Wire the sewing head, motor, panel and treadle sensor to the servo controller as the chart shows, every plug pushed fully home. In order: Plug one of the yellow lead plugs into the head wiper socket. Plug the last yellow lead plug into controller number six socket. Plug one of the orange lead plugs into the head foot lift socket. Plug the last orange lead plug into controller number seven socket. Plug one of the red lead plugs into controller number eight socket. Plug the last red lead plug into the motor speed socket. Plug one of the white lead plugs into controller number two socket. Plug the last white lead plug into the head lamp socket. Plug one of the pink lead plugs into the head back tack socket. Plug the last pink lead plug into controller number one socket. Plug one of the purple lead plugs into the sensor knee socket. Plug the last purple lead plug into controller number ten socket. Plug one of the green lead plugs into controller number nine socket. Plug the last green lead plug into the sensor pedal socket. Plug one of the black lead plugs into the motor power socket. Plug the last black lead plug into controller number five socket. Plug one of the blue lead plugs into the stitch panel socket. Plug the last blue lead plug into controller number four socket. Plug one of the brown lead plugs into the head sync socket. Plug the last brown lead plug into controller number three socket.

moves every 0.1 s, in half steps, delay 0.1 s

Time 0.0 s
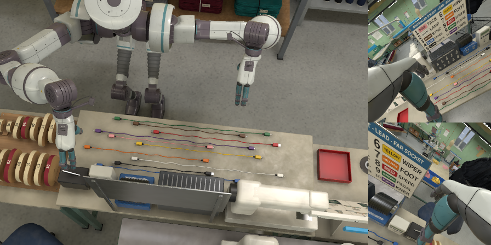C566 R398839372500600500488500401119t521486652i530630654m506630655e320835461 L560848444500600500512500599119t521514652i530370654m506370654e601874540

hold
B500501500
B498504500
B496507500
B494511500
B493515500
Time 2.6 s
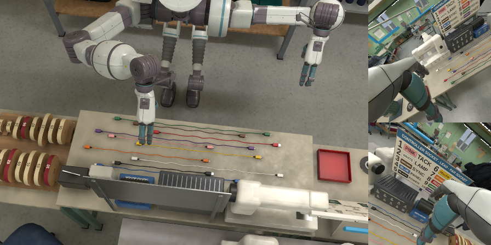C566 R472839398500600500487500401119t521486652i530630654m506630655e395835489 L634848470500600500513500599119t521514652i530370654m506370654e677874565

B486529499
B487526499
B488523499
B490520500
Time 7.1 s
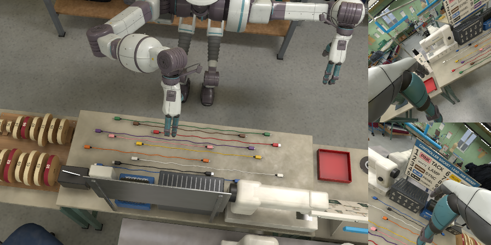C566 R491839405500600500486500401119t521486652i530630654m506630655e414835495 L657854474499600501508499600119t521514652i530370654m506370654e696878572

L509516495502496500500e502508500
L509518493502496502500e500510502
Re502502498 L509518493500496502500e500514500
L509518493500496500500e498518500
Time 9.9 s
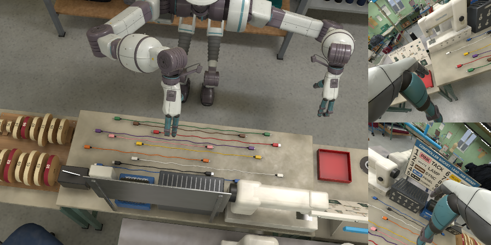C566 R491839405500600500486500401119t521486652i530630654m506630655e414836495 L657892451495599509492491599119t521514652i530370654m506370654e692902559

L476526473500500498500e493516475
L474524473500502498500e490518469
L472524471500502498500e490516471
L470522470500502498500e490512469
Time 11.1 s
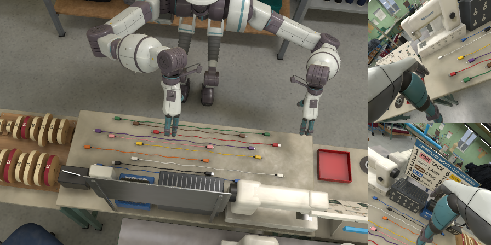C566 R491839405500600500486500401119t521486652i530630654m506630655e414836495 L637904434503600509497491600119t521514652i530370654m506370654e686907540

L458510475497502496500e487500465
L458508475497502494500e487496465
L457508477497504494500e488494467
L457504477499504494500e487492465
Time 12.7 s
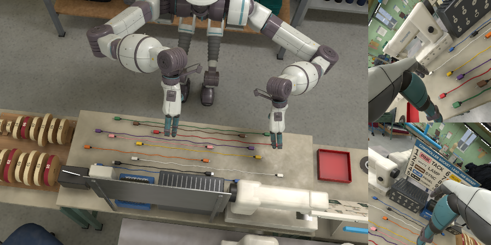C566 R491839405500600500486500401119t521486652i530630654m506630655e414836495 L606905419524597503505496600119t521514652i530370654m506370654e675895512

L471494492495502491500e491474481
L473492492497502490500e489474477
L477492491497502490500e489472479
L479492491497502490500e492472483
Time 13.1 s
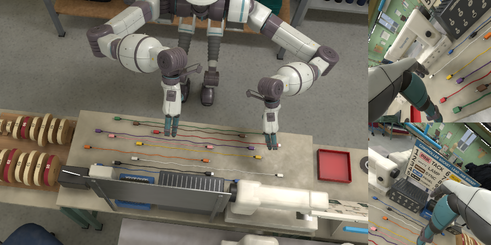C566 R491839405500600500486500401119t521486652i530630654m506630655e414836495 L601903417532595500506499600119t521514652i530370654m506370654e673890508

L481490492495502493500e492472485
L481490494495502493500e492474485
L483492494495502491500e492474487
L485490494497500490500e492472487
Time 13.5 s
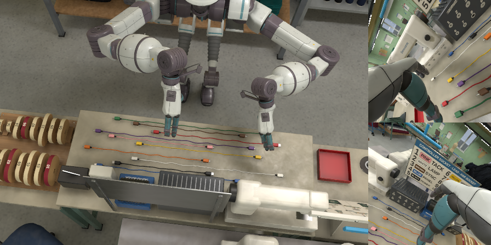C566 R491839405500600500486500401119t521486652i530630654m506630655e414836495 L598902416537593496507501600119t521514652i530370654m506370654e671884505

L487490496497500490500e492470489
L487492496497500492500e492474489
L489492495495500493500e493472491
L491492495495500493500e495476493
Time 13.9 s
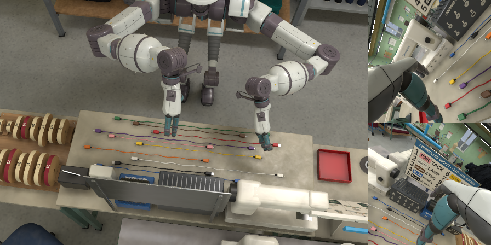C566 R491839405500600500486500401119t521486652i530630654m506630655e414836495 L595900415543590494507503600119t521514652i530370654m506370654e669879502

L494490497495500493500e493474493
L494490497497500492500e495480493
L496492497497500492500e495478495
L496492497497500492500e495480495
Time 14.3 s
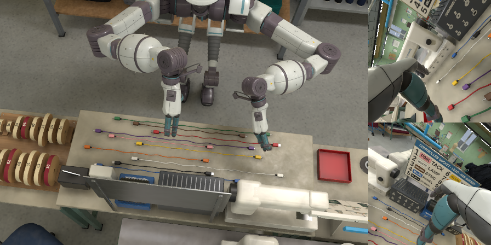C566 R491839405500600501486501401119t521486652i530630654m506630655e414836495 L594898414548587492507506600119t521514652i530370654m506370654e668874501

L496490497497500492500e497480496
L498494498497500494500e496480497
L498492498497500494500e498482498
L498494498497500494500e500482500
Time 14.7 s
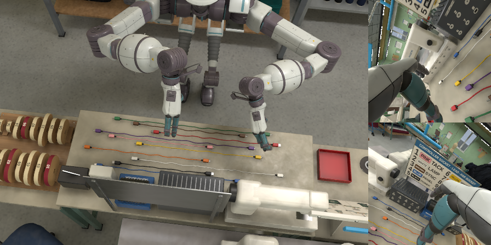C566 R491839405500600500486500401119t521486652i530630654m506630655e414836495 L594896413552585490507508599119t521514652i530370654m506370654e667870500

L498494498497500494500e498484498
L500494498e498484500
L500494498497500496500e500490500
L502496498e498488500
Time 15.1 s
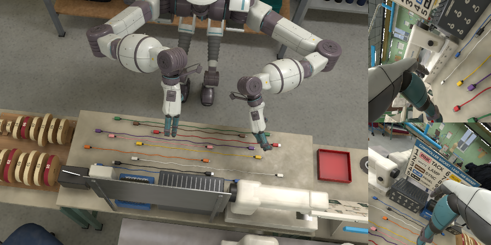C566 R491839405500600500486500401119t521486652i530630654m506630655e414835495 L594895413555583488507509599119t521514652i530370654m506370654e666866500

L502498500497498496500e498492498
Le498486500
L500500502500500498500
hold
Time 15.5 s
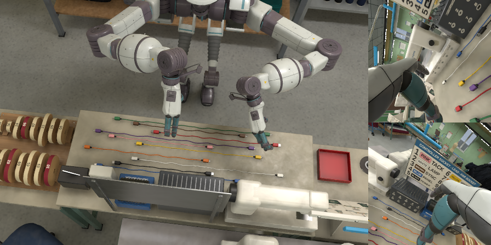C566 R491839405500600500486500401119t521486652i530630654m506630655e414835495 L594894413556582488507510599119t521514652i530370654m506370654e666865500

L500500500500500498500
hold
hold
L500498500
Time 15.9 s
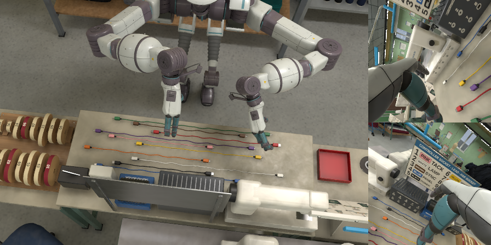C566 R491839405500600500486500401119t521486652i530630654m506630655e414835495 L594894413557581488507510599119t521514652i530370654m506370654e666865499

L500498500
hold
hold
Li499500500m500508500
Li496500500m500532494
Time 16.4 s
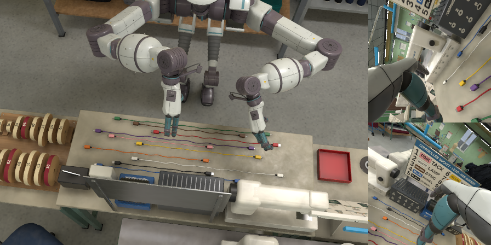C566 R491839405500600500486500401119t521486652i530630654m506630655e414835495 L594894413557581488507510599119t521514652i529370654m506375654e666864499

Li493500499m501562471
Li493500499m502563446
Lm502538452
Lm501513473
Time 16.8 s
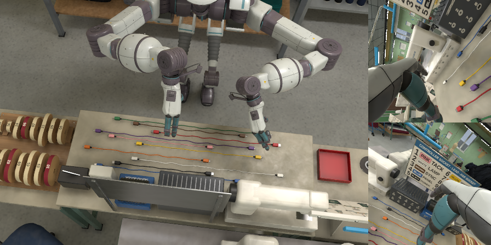C566 R491839405500600500486500401119t521486652i530630654m506630655e414835495 L594894413557581488507510599087t521514652i522371653m508443605e666864499

Lm501503491
Lm501501493
hold
Lm500500497
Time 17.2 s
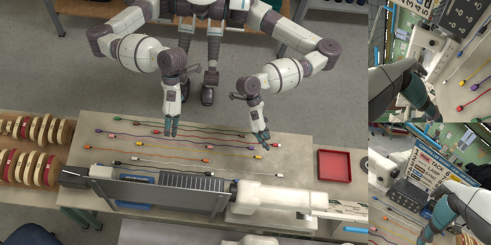C566 R491839405500600500486500401119t521486652i530630654m506630655e414835495 L594894413557581488507510599086t521514652i522371653m509445593e666864499

Ri498500500m500490500
Ri496500500m500463493
Ri493500499m501436468
Ri494500499m502440450
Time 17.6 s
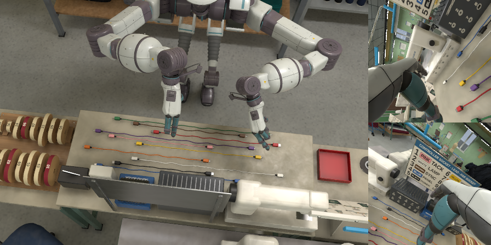C566 R491839405500600500486500401102t521486652i526629653m505590645e414835495 L594894413557581488507510599086t521514652i522371653m508445593e666864499

Rm503465449
hold
hold
Rm500499496
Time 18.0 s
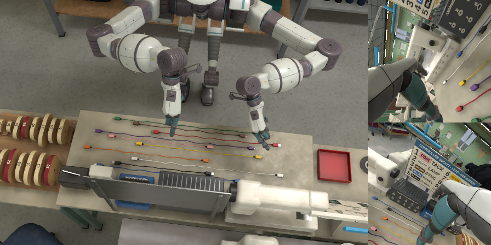C566 R491839405500600500486500401085t521486652i522629653m508555594e414835495 L594894413557581488507510599086t521514652i522371653m508445593e666864499

hold
R498504500t500502501i499491502 L500502500t500498501i500509502
R492520503501500504500t500505501i499487502 L500506498t500495501i500512502
R485536506501500506500t500508501i500486501 L499512496t500492501i500514501
R479548507499502508500t500511501i500488500 L499518494t500489501i500511500
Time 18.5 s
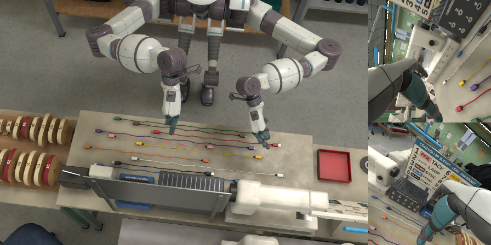C566 R490843406498600501486500401075t522490653i521616655m508554593e412837496 L594895412557581488507510599075t521510653i522383655m508445593e666865499

R475552507499502510500t500512501i500490500 L499520492t500488501i500510500
R475552509499500510500i500490500 L499520492i500510500
R475552509501500510500t500505498i500489500e475516511 L499520494t500495498i500511500
R477554509502502512500t500506499i500489500 L499520494t500494499i500511500e498500498
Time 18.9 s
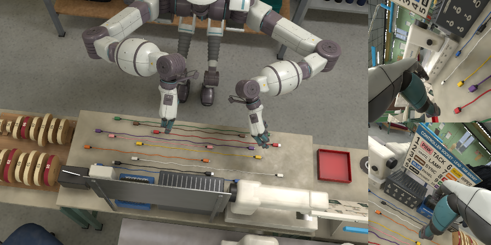C566 R484853408491600500486499401055t522503654i522603654m508554593e406842497 L594899411557581488507510599056t522497654i522397654m508445593e666867499

R477554507500502512500t500508499i500489500 L499520494t500492500i500511500e498498498
R479552509500500512500t500510500i501489500 L499516492t499490500i500511500e500504498
R477556509502500512500t500511500i501489500 L497520494t500489500i501511500e497510496
R475552507500502512500t500511500i501489500 L499518492t500489500i501511500
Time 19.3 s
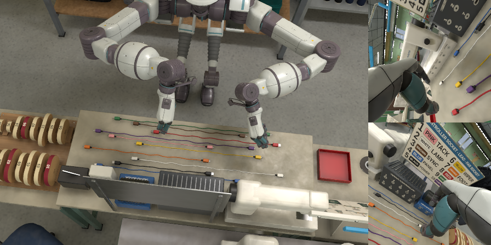C566 R479865410482598500485498401037t522514653i522589654m508554593e402846499 L594903409557581488507510599038t521486653i522410655m508446593e665868498

R475548509500502512500t500511500i501489500 L499516494t500489500i501511500
R475560511502502512500t500511500i500496500 L499522496t500489500i500504500
R477552507500500512500t499510500i500496500 L499518492t500489500i501504500
R475554507500500512500t500510500 L499518492t500489500i500503500
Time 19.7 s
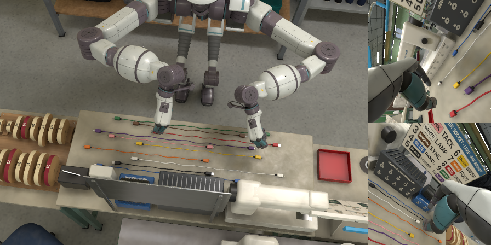C566 R473877412473596500485495401018t521528653i523580655m508554593e399849501 L594908408557581488507510599018t521471653i523420655m508446593e665869498

R475552509500502512500t500510500 L499516492t500489500
R473552512502502512500t500501500i500497500 L499514494t500498499i500503499m500500499
R473552510500502512500t500503499i501493499m500500497e485510510 L499516494t500496499i501507499m500500497
R475552509500500512500t500501500i500499500m500500501 L499516492t500499500i500499500m500500501
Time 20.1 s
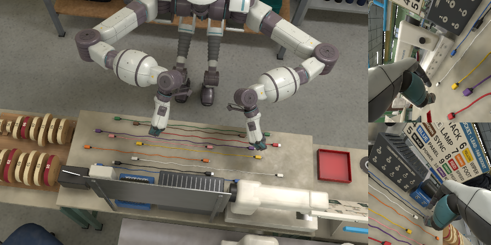C566 R468887414466594500484494401011t521533653i524577655m508554592e395853502 L593910407557581488507510599010t521465653i524424654m508445592e664871497

R475552509500502512500t500504500i500502500m500500501 L499516492t500499500i500498500m500500501e497502496
R473550510502502512500 L499512492t500496499i500502499m500500499e496496497
R471552510500502512500t500501500i500499500 L499514494t500499501i500499501m500500501
R473552510500500512500t500503499i500494499m500500497 L499514494t500499500i500500501m500501500
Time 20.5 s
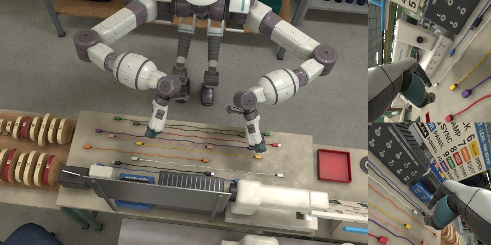C566 R462897415457590500484492402009t522537653i524578655m508554593e392856504 L593913405557581488507510599006t522462652i524425654m509446592e664871496

R475556509502500512500t500499500i500501500m501500500 L499518494t500496499i500503499m500500498
R477554507500502512500t500503500i500499500m500500499 L499516492t500499500i500500499m500500501
R477554507500502512500t500500501i500504501m500500502 L499520492t500501501i500497501m500500501
R477556509499500510500e491518505 L499522494m500500502
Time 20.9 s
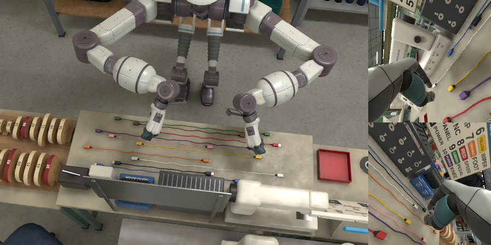C566 R457908417450587501484491402006t522539653i524576655m508554592e390861505 L593917404557581488507510599006t521461653i524424654m509446593e663873495

R479556509499500510500e493514505 L499524496e500506498
R481556509501502510500e492518503 L499524496
R483552506501502508500e496522501 L499522494
R487552506501500508500e496520501 L499528496
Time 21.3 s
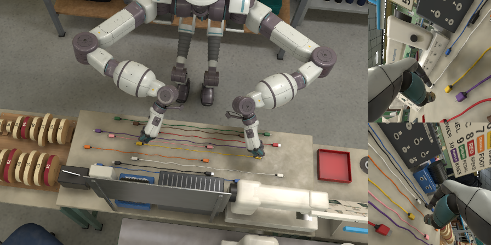C566 R452919419444583501484490402008t522538653i524578655m508554593e389865505 L593922403557581488507510599008t521462654i524421655m509446593e663874495

R490542503499500506500 L499524496
R494524501 L500514498
hold
hold
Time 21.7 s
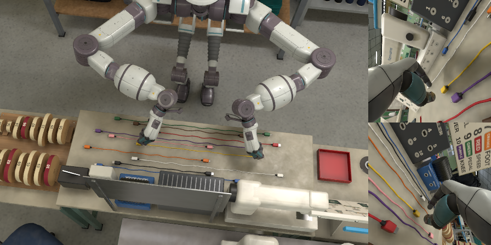C566 R451925420442582501484489402008t522538653i524578655m508554593e389867505 L593925402557581488507510599008t521462654i524421655m509446593e662875495

hold
hold
R502502500 L498504500
R505518493 L494516499
R507536489 L490528497500502500500
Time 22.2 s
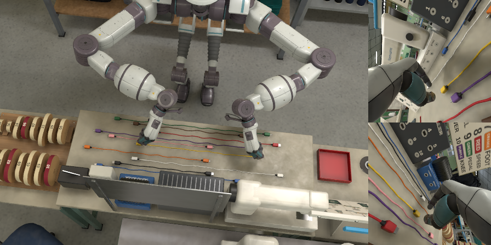C566 R451927419442582501484489402008t522538653i524578655m508554593e389868505 L592927402557581488507510599008t521462654i524421655m509446593e662876494

R506554487 L488540498
R505558489e511522489 L490542497500502500500
R497548494 L494538499
R488528500 L500530500
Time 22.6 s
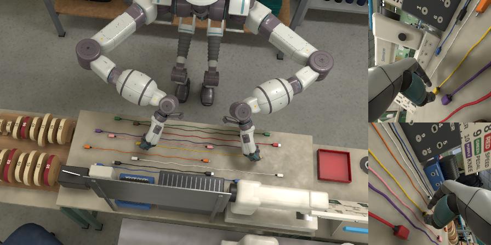C566 R452937417442581501484490402008t522538653i524578655m508554593e391873503 L590935402557581487508510599008t521462654i524421655m509446593e661880493

R482512502 L502520500
R482506504i499500500 L500514500
R488506502 L500508500
Rt501498500
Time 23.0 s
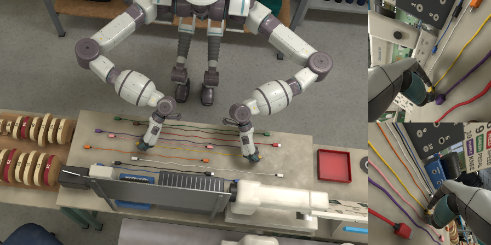C566 R449938417442582501484489402007t521539653i523578655m508554593e389874505 L590937402557581487508510599008t521462653i524421655m509446593e661881493

hold
L500504498
Rt501500501i500498500 Lt501497500i500504500
Rt501503501i501494500 Lt501493500i500507500
Rt501504501 Li500507500
Rt501505500i501494500 Lt501494500i501508500
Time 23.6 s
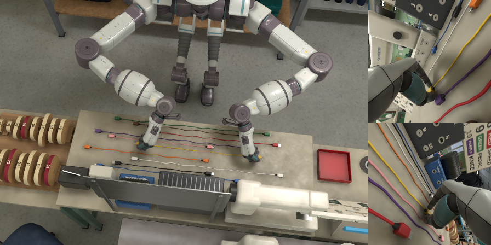C566 R449938417442582501484489402004t520540654i524575655m508554593e389874505 L590937402557581487508510599003t520459654i524425656m509446593e661881493

Rt501503499i500498499 Lt502496498i501505498
Rt502506498i501494498m500500498 Lt502493498i501508497m500500497
Rt502509497i501491497m500499496 Lt503489496i502511495m500501496
Rt503510497i502490497
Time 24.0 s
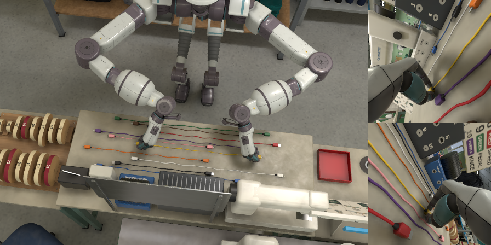C566 R449938417442582501484489402002t520541653i524573655m508554592e389874505 L590938402557581487508510599002t520459654i524427655m509446591e661881493

R500502500t503510497m500500496 L500500500i502510497m500500496e502492502
R500496500m500500496 L500492500m500500496
R502484500m500500496 L498482498t502491498i501508498m500500496
R506468499t501507499i500493498m500500496 L494468501t501494499i500506498m500500496
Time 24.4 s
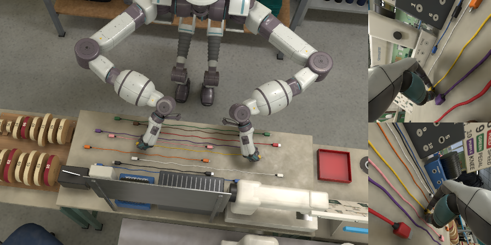C566 R449937417442582501484490402001t521542653i525573655m509554586e389873505 L590936402557581487508510599001t521458653i524427655m509446586e661880493

R510458499t501504499i500496499m500500496 L490458501t501495499i500505498m500500496
R508468501m500501497 L492468501m500499498
Rm500501499 Li501505499
Lm500499501
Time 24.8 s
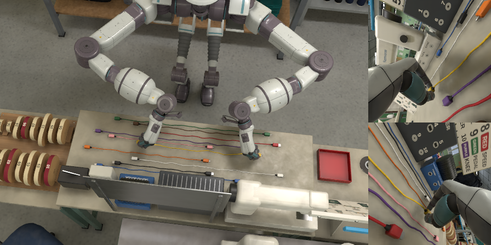C566 R450931418442582501484489402002t520541653i524573655m509554582e389871505 L589930402556581487508510599002t520459653i524427655m509446582e660878492

R500502498
L500500500
hold
Rm500500501
R510486499500496500500t502507499i501493498m501500500e504486497 L502490500500504500500t502492498i501508498m500500499
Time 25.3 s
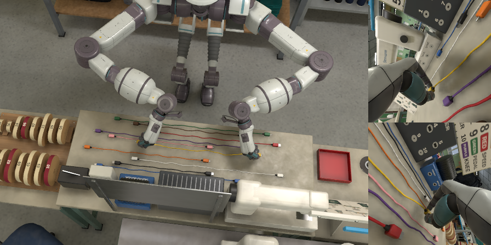C566 R450931417442582501484489402003t521541653i524573655m509555583e389871505 L589930402557581487508510599003t520459653i524426655m509445583e660878492

R524466497500490500500m500500498e506474497 L506476499500510500500m500500498e514486514
R546444496500480500500m500501497e509468495 L512460498500518500500m500500497e528480529
R566432493500472500500t501507498e515466492 L516450498500528500500e540478541
R577440490500464500500t501508498i501492498m500501498e517468490 L518454498500534502500t501490497i501509497m500499498
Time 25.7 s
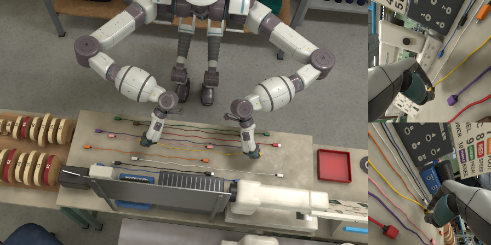C566 R456923416442581495494489401003t521541654i524573655m509555581e391865503 L590925401555581482518510598002t521459653i524427656m509445581e665875497

R581452487502462500500 L521464493500538502500t501489497i501511496
R579464486502460500500t501509497i501491497 L521474491500538500500t502487497i502512496
R579474484500460498500t502511497i502489496 L521482489500538500500t502486496i502514495m500500499
R577482484500460498500t502512497i502488496e509492493 L519486489500540502500t502484495i502515495
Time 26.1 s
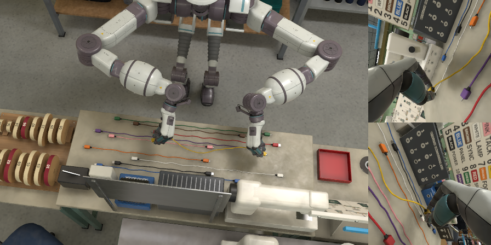C566 R473914413445581480521491403002t520541653i524573655m509556579e395862501 L594918399549581468543510590002t520458653i524427655m509444580e673874507

R575488484500460498500t502514496i502487496m500500499e515492490 L519488489500540502500t503483495i503516495
R574490482500460498500t502516495i502485495e513498490 L521492491500540502500
R574492482500460498500e511502490 L521494489500538500500t503484495
R574496480500460498500e515502488 L520496485500538500500
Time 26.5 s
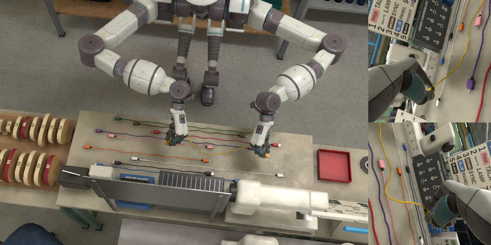C566 R489911409453581466547491412002t520542653i524572655m509556579e398860498 L597915397538581456566509575002t520457653i525427655m509444579e679874517

R574496478500460498500e515502488 L518496485502540502500
R574498476500460498500e518506485 L522496483502540502500
R572498476500458498500e518510485 L520496481500540502500
R573500474502458498500e522508483 L519498479500538500500
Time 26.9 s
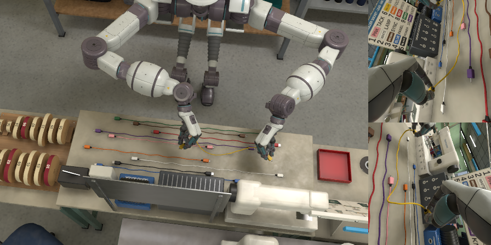C566 R505910404464581454570491429002t520542653i524573655m509556578e403861495 L600914393525581448584509554001t520457653i525427656m509444579e682873521

R571502470502460498500e528506480 L519498477502538500500
R572504464499460496500e528508480 L519498473502538502500
R572510462499460496500e533510477 L518502469500540502500
R569512457500460498500e541506474 L517502463500540500500
